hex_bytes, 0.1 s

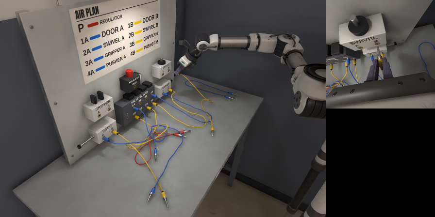R 80 546 1122, -47 83 31, 56 1 83, 12. Base. Camera 1576, 0 57 82, 100 0 0

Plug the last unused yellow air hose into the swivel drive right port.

8368018237FA7F67FCFFF800800800
